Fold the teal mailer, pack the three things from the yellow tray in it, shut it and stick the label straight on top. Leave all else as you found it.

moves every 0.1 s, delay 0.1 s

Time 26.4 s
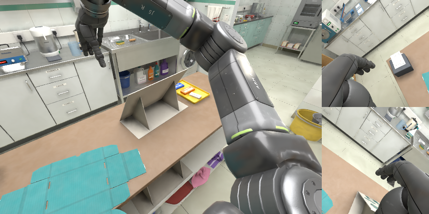C538 R451541361500600500435500576096t515488623i521606624m504606625r487607622l472604602e537530345 L354545266500600500565500424096t515512623i521394624m504394625r487393622l472396602e374549190 E460538

hold
hold
E503501
E521509
E551522
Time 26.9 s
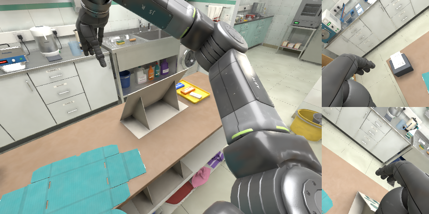C538 R452541361500600500436500577096t515488623i521606624m504606625r487607622l472604602e538530344 L354545268500600500564500423096t515512623i521394624m504394625r487393622l472396602e374549191 E460538

E584536
E609546
E617550
E607545
E580534
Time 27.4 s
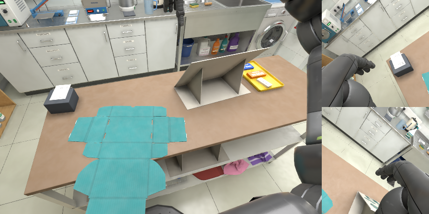C550 R519537371500600500478500598096t515488623i521606624m504606625r487607622l472604602e587526317 L389540333500600500522500402096t515512623i521394624m504394625r487393622l472396602e372545255 E488550

hold
hold
hold
hold
hold
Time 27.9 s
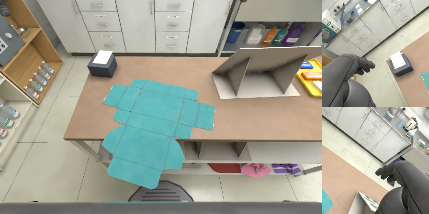C555 R549535365500600500499500600096t515488623i521606624m504606625r487607622l472604602e604524298 L413539356500600500501500400096t515512623i521394624m504394625r487393622l472396602e380543284 E500555

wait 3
Li498500500m500512501r500507501l500501500
Li496500500m500543488r500533498l502518507
Li495500500m501558464r502561474l505549500
Lm502543455r502554453l507562474
Li498500500m502519466r504529452l505542454
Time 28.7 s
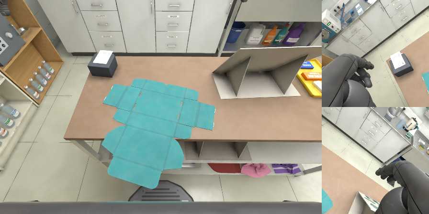C555 R549535365500600500499500600096t515488623i521606624m504606625r487607622l472604602e604524298 L413539356500600500501500400076t515512623i517395624m505447601r487445608l474433608e380543284 E500555

Lm501504486r502507473
Lm500502493r500501492l501500481
Lm500500495r500500495l501500493
Rm500499500
Ri498500500m500488501r500494501l500499500
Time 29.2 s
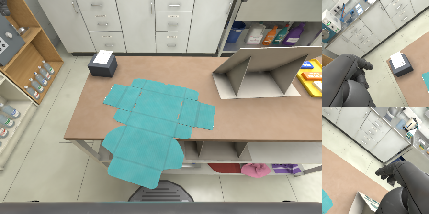C555 R549535365500600500499500600096t515488623i521606624m504606625r487607622l472604602e604524298 L413539356500600500501500400072t515512623i515394624m506456575r490460568l479461560e380543284 E500555

Ri496500500m500457488r500467498l502482507
Ri495500500m501442464r502439474l505451500
Rm502457455r502446453l507438474
Ri498500500m502481466r504471452l505458454
Rm501496486r502493474
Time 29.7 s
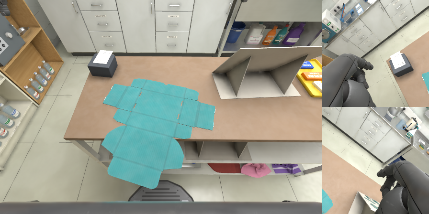C555 R549535365500600500499500600072t515488623i516604624m505546586r490542586l477543591e604524298 L413539356500600500501500400072t515512623i515394624m506456574r490460567l479461560e380543284 E500555

Rm501498493r500499492l501500481
Rm500500495r500500495l501500493
Rr500501495
R499500498500500501500r500501497
R496502498499499504500r500500499
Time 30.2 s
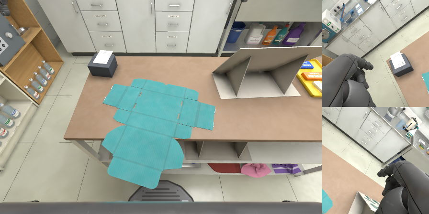C555 R549535365500600500499500600072t515488623i515606624m506544574r490540567l479539560e604524298 L413539356500600500501500400072t515512623i515394624m506456574r490460567l479461560e380543284 E500555

R491505497498498507500
R487507496497498510500
R483508494496498512500e503506500
R480508493494497516500e504506499
R476508491493497519500e504509500
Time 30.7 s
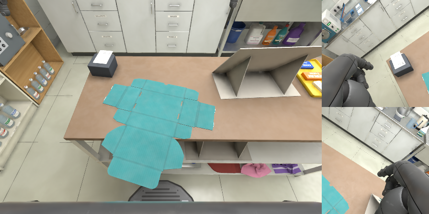C555 R541539364484599495496505600072t515488623i515606624m506544574r490540566l479539560e605527298 L413539356500600500501500400072t515512623i515394624m506456574r490460567l479461560e380543284 E500555

R473507488491497522500e505514501
R471504486489498525500e505514501
R470501484487499527500e506516500
R469497483485500530500e507518499
R470491482483501532500e507517498
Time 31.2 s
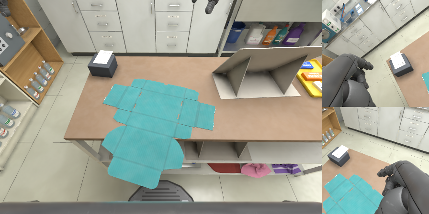C555 R524541356445580476487521597072t515488623i515606624m506544574r490540566l479539560e607533298 L413539356500600500501500400072t515512623i515394624m506456574r490460567l479461560e380543284 E500555

R474486482480502534500e508519497
R478480483476503536500e508522497
R483473486472504538500e508521496
R490468492469505539500e509522494
R499466498466506540500e509522494
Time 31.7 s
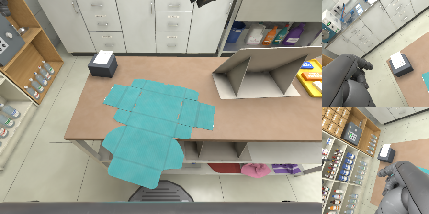C555 R511529348411517459470546584072t515488623i515606624m506544574r490540566l479539560e611543297 L413539356500600500501500400072t515512623i515394624m506456574r490460567l479461560e380543284 E500555

R509466505463507540500e509524492
R518468513459508540500e510524490
R524471523456508541500e507523492
R520485530455508540500
R510493532459508536500
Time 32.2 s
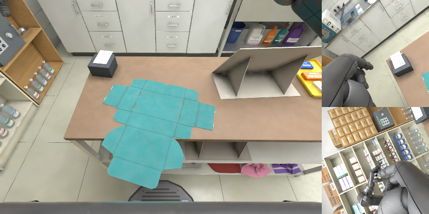C555 R518510357426434492439563548072t515488623i515606624m506544574r490540566l479539560e616554293 L413539356500600500501500400072t515512623i515394624m506456574r490460567l479461560e380543284 E500555

R503503531462508533500
R501512529463508532500
R504521528462508531500
R507529525462507531500
R509537522462507531500e484530503
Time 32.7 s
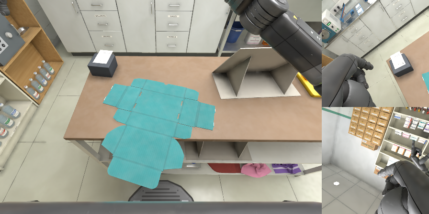C555 R522514375475420555411541520072t515488623i515606624m506544574r490540566l479539560e611568295 L413539356500600500501500400072t515512623i515394624m506456574r490460567l479461560e380543284 E500555

R509545517462508530500e485528501
R510551512461508529500
R511558507461509528500
R516568505458511530500
R525582504454513532500e494523490
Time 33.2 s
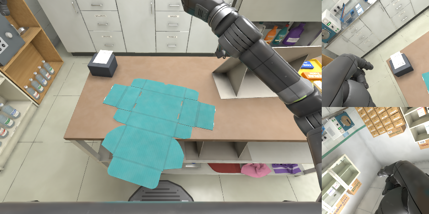C555 R529543385517474595402503518072t515488623i515606624m506544574r490540566l479539560e604583295 L413539356500600500501500400072t515512623i515394624m506456574r490460567l479461560e380543284 E500555

R535590501452516533500e504514487
R540590494453520532500e509509486
R538585485455522530500e509507487
R534576477459524526500e509505488
R530567470463524523500e508504488
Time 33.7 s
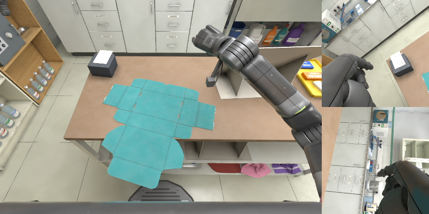C555 R546592381534564569421481558072t515488623i515606624m506544574r490540566l479539560e605591288 L413539356500600500501500400072t515512623i515394624m506456574r490460567l479461560e380543284 E500555

R526558466466524520500e508504488
R522548465469524517500e507503490
R518538467473523514500e506502492
R515530470477521512500e506501493
R512522474481518511500e506500493
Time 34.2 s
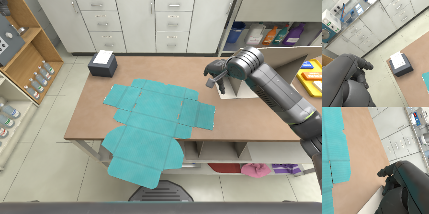C555 R558620362524597508457503590072t515488623i515606624m506544574r490540566l479539560e609593282 L413539356500600500501500400072t515512623i515394624m506456574r490460567l479461560e380543284 E500555

R510516479484516510500e505500494
R508510483488514508500e504499495
R506507486490511506500e504499496
R504505489493508505500e503499497
R503503493495506503500e503499498
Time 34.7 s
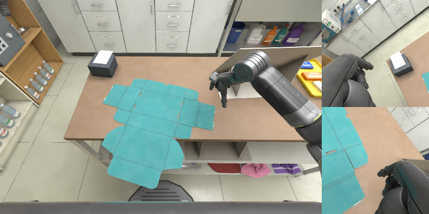C555 R561628351508598480479521595072t515488623i515606624m506544574r490540566l479539560e612593279 L413539356500600500501500400072t515512623i515394624m506456574r490460567l479461560e380543284 E500555

R502501496497504502500
R501499498
hold
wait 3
R501498498
hold
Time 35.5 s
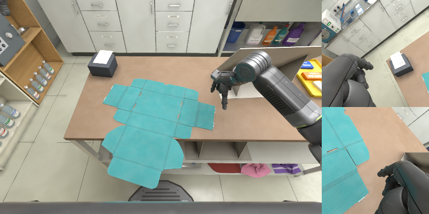C555 R562628350504597476483524595072t515488623i515606624m506544574r490540566l479539560e613593278 L413539356500600500501500400072t515512623i515394624m506456574r490460567l479461560e380543284 E500555

hold
hold
L503518514499504501500
L505537530497509501500
L506549538496511501500
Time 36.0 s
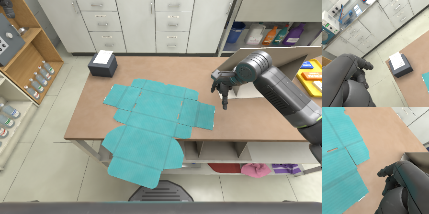C555 R562628350504597476483524595072t515488623i515606624m506544574r490540566l479539560e613593279 L414543360499600499497499400072t515512623i515394624m506456574r490460567l479461560e380544285 E500555

L506548538497511501500
L508550535497512502500
L510550532497512502500
L512551528497512502500
L514551525497512502500
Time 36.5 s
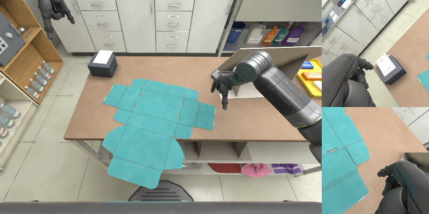C555 R562628349504597476483524595072t515488623i515606624m506544574r490540566l479539560e613593278 L417570378496600492476491403072t515512623i515394624m506456574r490460567l479461560e387553293 E500555

L516554521496513502500e519516514
L518555517496513502500e519515513
L519556511497514501500
L521557505497514501500
L521556500496514502500
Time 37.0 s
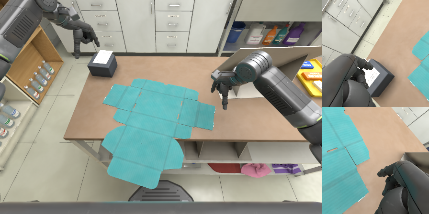C555 R562628349504597476483524595072t515488623i515606624m506544574r490540566l479539560e613593278 L426598387491599486454484413072t515512623i515394624m506456574r490460567l479461560e397562300 E500555

L522555496496513502500
L522556492496513502500
L521552490497512501500
L513532493498508501500
L504511497
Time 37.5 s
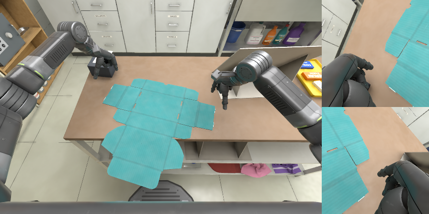C555 R562628349504597476483524595072t515488623i515606624m506544574r490540566l479539560e613593278 L437627384484597482436476427072t515512623i515394624m506456574r490460567l479461560e406574302 E500555

L500499499
hold
hold
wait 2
L500497499
hold
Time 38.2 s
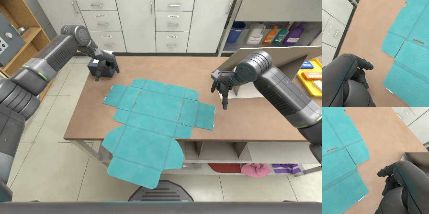C555 R562628349504597476483524595072t515488623i515606624m506544574r490540566l479539560e613593278 L437628384484597482436475427072t515512623i515394624m506456574r490460567l479461560e407575303 E500555

hold
hold
hold
Le503504500
Le506510499
Le508513499
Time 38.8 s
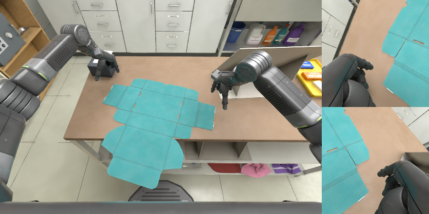C555 R562628349504597476483524595072t515488623i515606624m506544574r490540566l479539560e613593278 L437627384484597482436476427072t515512623i515394624m506456574r490460567l479461560e407576303 E500555

Le510514499
Le511514499
Le512513500
hold
hold
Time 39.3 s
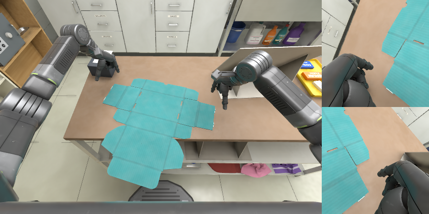C555 R562628349504597476483524595072t515488623i515606624m506544574r490540566l479539560e613593278 L437627384484597482436476427072t515512623i515394624m506456574r490460567l479461560e412583302 E500555

hold
R501515500 L501515501
R502531502 L502531502
R502537501 L503537502
R501532501 L502531501
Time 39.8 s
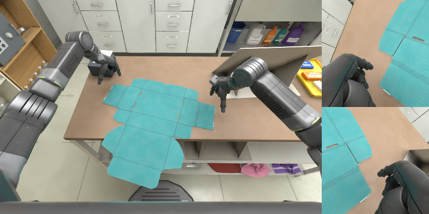C555 R563636350504597476483524595072t515488623i515606624m506544574r490540566l479539560e612595277 L437636385484597482436475427072t515512623i515394624m506456574r490460567l479461560e414585302 E500555

R500526499 L501526499
R500521498 L499520498
R498511492 L497511493
R497503488 L496503486
R498499490500498499500 L495499481501499500500
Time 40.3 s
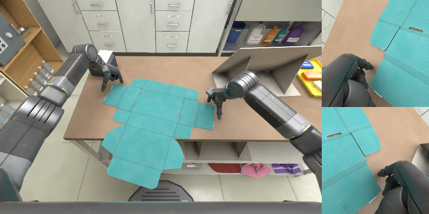C555 R562647348504597476483524595072t515488623i515606624m506544574r490540566l479539560e611599273 L437647384483597482436475427072t515512623i515394624m506456574r490460567l479461560e417589301 E500555

R500499495500496499500 L496499479500497500500
R501499498500495500500 L496499476500495500500
R502499499500495500500 L496500474500494499500
R502499498500494500500 L496500471500494499500
R501499498500493500500 L496499470499494500500
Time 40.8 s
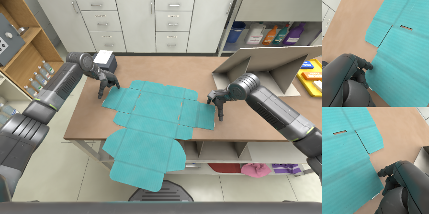C555 R563647347507597477476524594072t515488623i515606624m506544574r490540566l479539560e612598272 L435647372485597482441477423073t515512623i515394623m506456574r490460567l479461560e406596291 E500555

R501499498500493500500 L497499469499493500500
R501499498500494500500 L497499470499493500500
R501499498500494500500 L497500471499494500500
R501499498500494500500 L498500472500494500500
R500499498500494500500 L498500473500495500500i500501501
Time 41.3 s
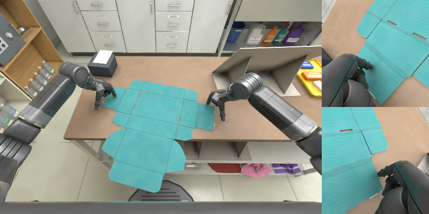C555 R564647346509597478465524590072t515488623i515606624m506544574r490540566l479539560e614597272 L434647357487597480450476416073t515512623i515394623m506456574r490460567l479461560e397600278 E500555

R500499498500495500500i500499500 L499499474499495500500
R500499498500496500500 L499499478499496500500i500502501
R499499499500497500500 L499499484499497500500
R499495502500498500500 L499496495500498500500
R500490506 L500491503
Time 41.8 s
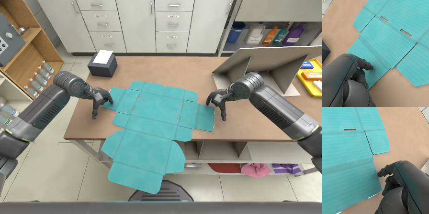C555 R564647346511597478458524588072t515488623i515605624m506544574r490540566l479539560e614596272 L434646347489597479457476413072t515512623i515395624m506456574r490460567l479461560e391601269 E500555

R500482506i500501500 L500481506i500499500
R500476504 L500476504
R500482501 L500482502
L500492500
R500498499
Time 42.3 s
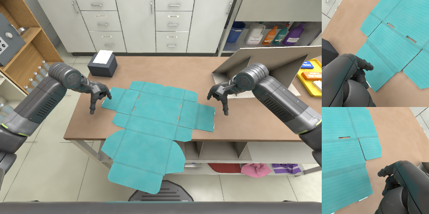C555 R564639348511597478458524587072t515488623i515606624m506544574r490540566l479539560e614594275 L434639349489597479457476413071t515512623i515396624m506456574r490460567l479461560e390599272 E500555

hold
hold
R499500498500505500500 L502499517500504500500
R498500497500510500500 L503499536500509500500
R498500497500513500500 L505499546500511500500
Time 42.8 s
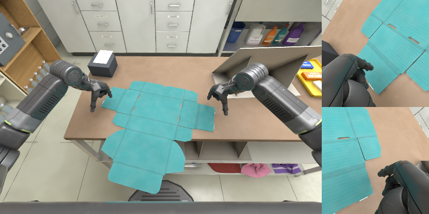C555 R563639348510597478462524589072t515488623i515606624m506544574r490540566l479539560e614594275 L434639354488597479454476415071t515512623i515396624m506456574r490460567l479461560e392599274 E500555

R498501498500513500500 L505499545500511500500
R498503498500511500500 L505500544500511500500
R498506498500508500500 L504501541501510500500
R499510499 L503507528501506500500
R500514500500502500500 L501514516501503500500
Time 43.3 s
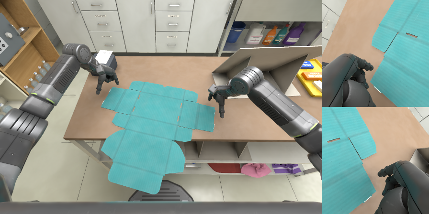C555 R562641347505597476479525595072t515488623i515606624m506544574r490540566l479539560e613597274 L436640376485597481438476425071t515512623i515396624m506456574r490460567l479461560e406593293 E500555

R500515500 L499519505
R500513499 L499518501
R500508499 L500512499
hold
hold
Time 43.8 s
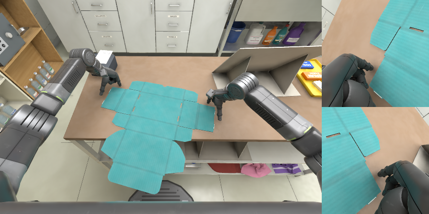C555 R562647348505597476480524595072t515488623i515605624m506544574r490540566l479539560e612599273 L436647380485597481437476426071t515512623i515396624m506456574r490460567l479461560e412593297 E500555

Li500498499
R500501499
Li500497499
L499500499
Ri501501500 Li500496499
Li500497499
hold
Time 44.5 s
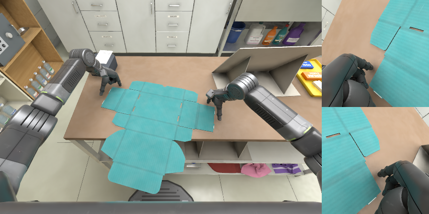C555 R562647348505597477480524595072t515488623i515605624m506544574r490540566l479539560e611599273 L436647380485597482437476426072t515512623i515394624m506456574r490460567l479461560e412593297 E500555

hold
R498502493 L499501493
R497502488 L497502488
R498502489499498500500i501500500 L497501485500499501500i501499500
R500502493499497500500 L497501484500498501500i502502501
R501501497499496500500i501497501 L497501483499497500500i502503501
